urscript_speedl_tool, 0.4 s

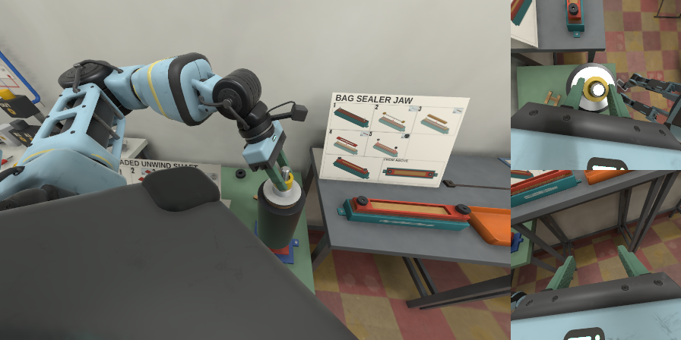R 555 421 -167, 19 57 80, 98 -2 -22, 78. L 69 297 272, 48 86 -18, -36 1 -93, 41. Base. Head 46 45. Camera 661, 0 71 71, 100 0 0

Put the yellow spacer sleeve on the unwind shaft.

speedl(in_tool([0.000, 0.000, 0.000, 0.00, 0.00, 0.00]), a=5) # right
rq_move(74) # right
speedl(in_tool([0.001, 0.000, -0.002, 0.00, 0.00, 0.00]), a=5) # left
rq_move(68) # left
set_base([0.000, 0.000, 0.000])
set_head([0.00, 0.00])
